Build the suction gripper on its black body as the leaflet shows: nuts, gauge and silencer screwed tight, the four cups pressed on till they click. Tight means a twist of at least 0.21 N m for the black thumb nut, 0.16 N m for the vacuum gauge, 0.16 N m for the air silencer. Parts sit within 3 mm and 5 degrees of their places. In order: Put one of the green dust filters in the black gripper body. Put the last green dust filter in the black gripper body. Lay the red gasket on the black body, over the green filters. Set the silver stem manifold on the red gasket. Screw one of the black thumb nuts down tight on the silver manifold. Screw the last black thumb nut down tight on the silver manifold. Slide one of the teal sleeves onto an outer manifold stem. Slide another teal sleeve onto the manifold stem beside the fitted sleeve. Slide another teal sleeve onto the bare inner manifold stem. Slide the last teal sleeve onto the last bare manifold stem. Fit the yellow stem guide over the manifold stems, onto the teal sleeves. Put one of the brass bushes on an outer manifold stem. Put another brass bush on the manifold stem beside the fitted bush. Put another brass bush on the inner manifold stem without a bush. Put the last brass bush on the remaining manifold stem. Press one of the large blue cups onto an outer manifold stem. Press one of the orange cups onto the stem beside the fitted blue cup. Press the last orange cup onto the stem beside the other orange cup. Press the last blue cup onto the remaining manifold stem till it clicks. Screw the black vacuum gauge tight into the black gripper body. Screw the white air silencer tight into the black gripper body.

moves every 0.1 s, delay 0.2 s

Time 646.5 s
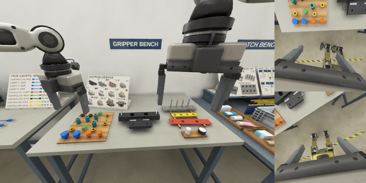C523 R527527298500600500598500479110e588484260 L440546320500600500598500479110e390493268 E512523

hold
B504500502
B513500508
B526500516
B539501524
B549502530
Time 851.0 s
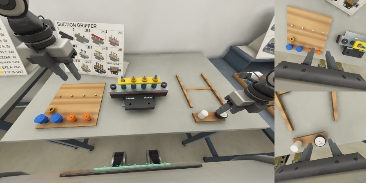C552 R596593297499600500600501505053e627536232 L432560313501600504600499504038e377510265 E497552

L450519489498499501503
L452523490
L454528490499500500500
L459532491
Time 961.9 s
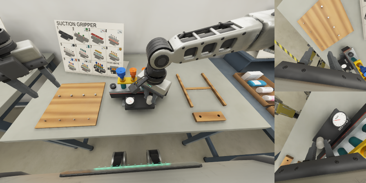C552 R512585309500600502435499576026e583513307 L427556298500600500573500568051e372513252 E497552

R500500500501556501500e498497500
R500500500500556501500
R500500500500556501500e501495499
R500500500501556502500
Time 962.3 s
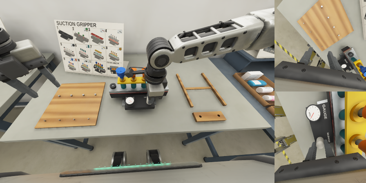C552 R512585309500600502513498599026e582513307 L427556298500600500573500568051e372513252 E497552

R500501500501555501500
R500501500500555501500e500497500
R500501500500556502500
R500501500500556502500
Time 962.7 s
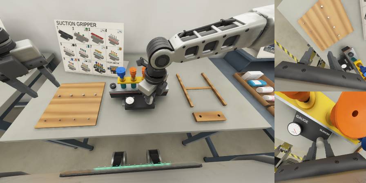C552 R512585309500600502582499557026e582511307 L427555298500600500573500568051e372513253 E497552

R500501500500556502500e499499500
R500500500500556502500
R500500500500552502500e500497499
R500500500500546502500
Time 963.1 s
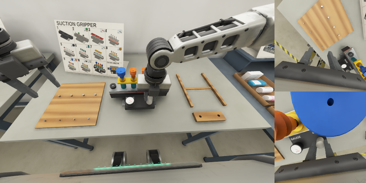C552 R513586309501600502597500477026e582511307 L427556298500600500573500568051e372513252 E497552

R500500500500530502500
hold
hold
R500500500501500500510
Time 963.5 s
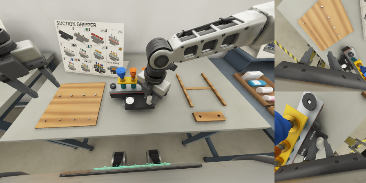C552 R513585309500600502571501429026e582510307 L427556298500600500573500568051e372513252 E497552

hold
R500500500500500501500
hold
R500500500500499500500
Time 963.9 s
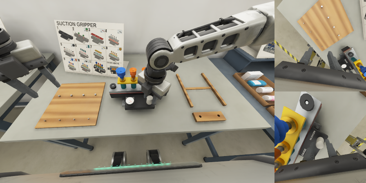C552 R513585309500600502571501429036e582510307 L427556298500600500573500568051e372513253 E497552

R499500500500485500500
R499500500500468499500e500498500
R500500500500455499500
R500500500501448499500
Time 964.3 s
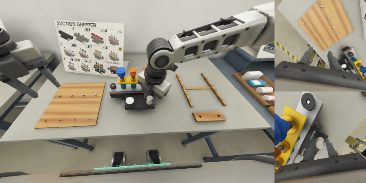C552 R512585309500600502581501441036e582510307 L427556298500600500573500568051e372513253 E497552

R500500500500445499500
R500501500500444499500e502500500
R500500500500444499500
R500500500500444499500
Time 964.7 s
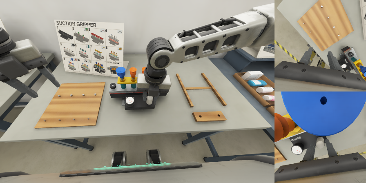C552 R512585309500600502599500514036e582511307 L427555298500600500573500568051e372513253 E497552

R500500500500444499500
R500500501501444499500e500501500
R501500500501445499500
R500500500500445498500
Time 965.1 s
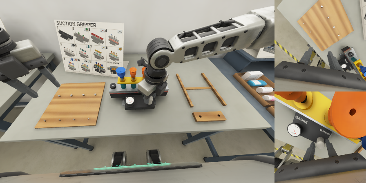C552 R512585309499600502555499583036e583513307 L427556298500600500573500568051e372513252 E497552

R500500500500444498500e499501501
R500500500500444499500
R500500500500444499500
R500500500500444499500e500501500
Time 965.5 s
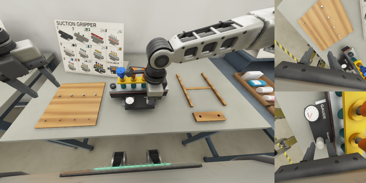C552 R512585309500600502476498597036e583514307 L427556298500600500573500568051e372513252 E497552

R500500500500444499500
R500500500501444499500
R500500500501445499500e500501500
R500500500500445499500
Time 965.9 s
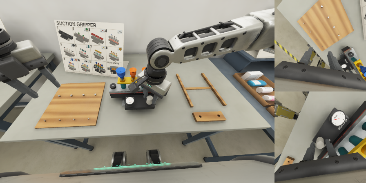C552 R512585309500600502412499547036e583515307 L427556298500600500573500568051e372513252 E497552

R500500500500444499500
R500500500500444499500e500500500
R500500500500448499500
R500500500500455499500
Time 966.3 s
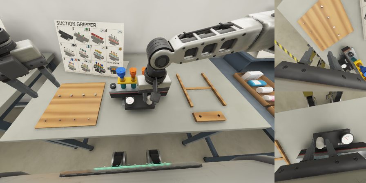C552 R512585309500600502406500467036e583515307 L427556298500600500573500568051e372513252 E497552

R500500500500471499500
R500500500500488500500
hold
R500500500500500500481
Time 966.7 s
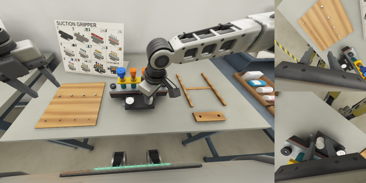C552 R512585309500600502437501422036e583516307 L427556298500600500573500568051e372513252 E497552

hold
hold
hold
R500500500500501500500
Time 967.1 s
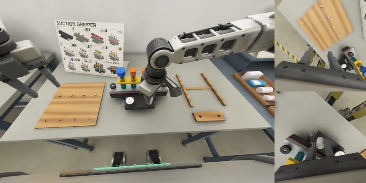C552 R512585309500600502438501422026e583516307 L427556298500600500573500568051e372513253 E497552

R500500500500512500500
R500500500500527501500
R500500500500541501500e498497500
R500500500500551501500
R500500500500555501500
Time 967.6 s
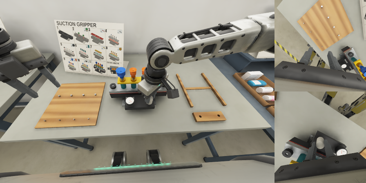C552 R512585309500600502419501441026e583515307 L427556298500600500573500568051e372513252 E497552

R500500500500556502500e500498499
R500500500500556502500
R500500500500555502500
R500500500500555502500e500498499
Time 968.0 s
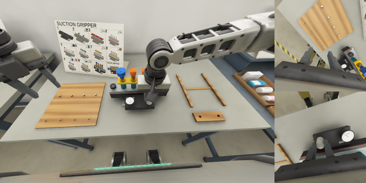C552 R512586309500600502402500519026e583515307 L427556298500600500573500568051e372513252 E497552

R500500500500556502500
R500500500501556502500
R500500500501556502500e500497499
R500500500500556502500
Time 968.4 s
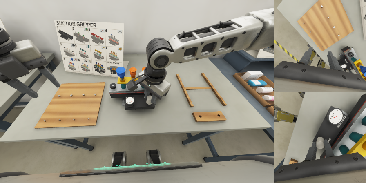C552 R512585309500600501448499585026e583514307 L427556298500600500573500568051e372513252 E497552

R500500500500556501500
R500500500500556501500
R500500500500555501500e499497500
R500500500501549501500
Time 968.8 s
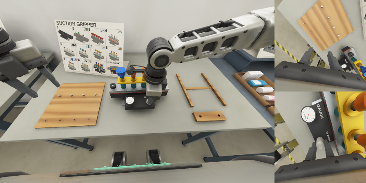C552 R512585309500600502528498596026e582513307 L427555298500600500573500568051e372513253 E497552

R500500500501541501500
R500500500500533501500
R500500500500528501500e500497499
R500500500500525501500
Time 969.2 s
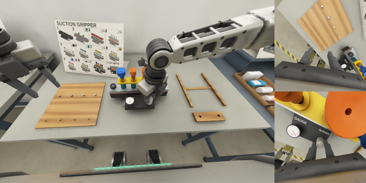C552 R512586309500600502582499557026e582513307 L427556298500600500573500568051e372513252 E497552

R500500500500524501500
R500500500500525501500
R500500500500524500500
R500500500500516500500
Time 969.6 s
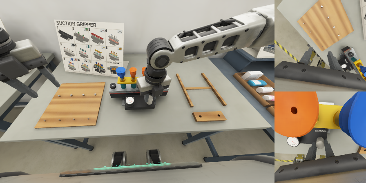C552 R512585309500600502597500525026e582512307 L427556298500600500573500568051e372513252 E497552

R500500500500507500500
hold
hold
R500500500500501500513
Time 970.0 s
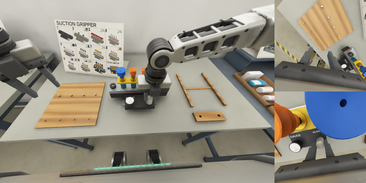C552 R512585309500600502600500507026e582512307 L427556298500600500573500568051e372513253 E497552

hold
hold
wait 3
R500497500
R500488500
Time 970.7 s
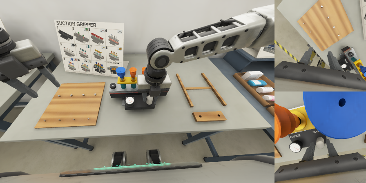C552 R512585309500600502600500506039e582512307 L427556298500600500573500568051e372513253 E497552

R501480500
R505477500
R512476500e514486490
R524475499
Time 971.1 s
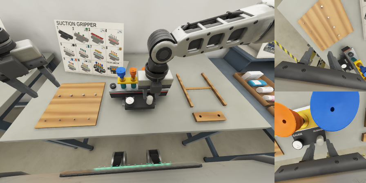C552 R513578309500600502600500506039e584508305 L427556298500600500573500568051e372513253 E497552

R535475498
R543477498
R547479498499500500500
R549482498
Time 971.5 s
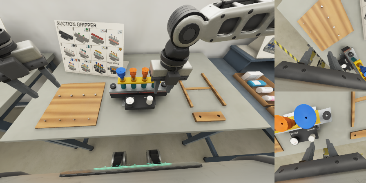C552 R525569309500600502600500506039e593505299 L427556298500600500573500568051e372513252 E497552

R550484498499500499500
R550486498
R551488498e529512458
R551489498
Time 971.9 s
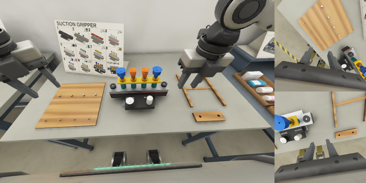C552 R548561308499600501600501506039e615510279 L427556298500600500573500568051e372513252 E497552

R549491497499500499500
R543493498
R535496499
R525499500
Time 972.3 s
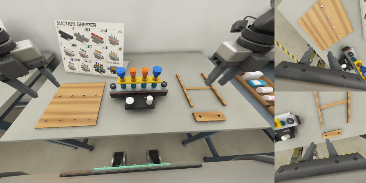C552 R569556307499600501600501506039e624517262 L427556298500600500573500568051e372513252 E497552

R516501500
hold
R502501500
hold
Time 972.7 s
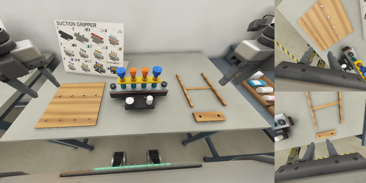C552 R576556306500600500600500506039e626520257 L427556298500600500573500568051e372513252 E497552

hold
hold
hold
hold
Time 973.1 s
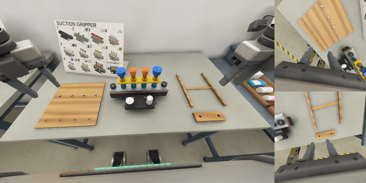C552 R577556306500600500600500506039e626520257 L427556298500600500573500568051e372513253 E497552

hold
hold
hold
hold
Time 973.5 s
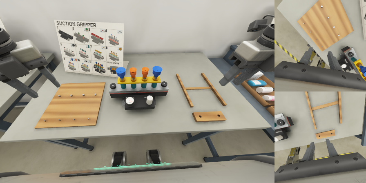C552 R576556306500600500600500506039e626520257 L427556298500600500573500568051e372513252 E497552

done
